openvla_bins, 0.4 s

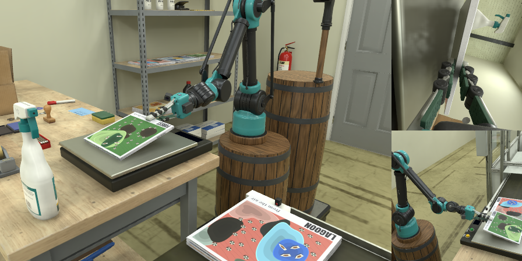R -148 -35 1066, -69 41 -60, -12 -88 -47, 9. Camera 558, 1 -94 -35

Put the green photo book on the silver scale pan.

128 130 130 128 128 128 0
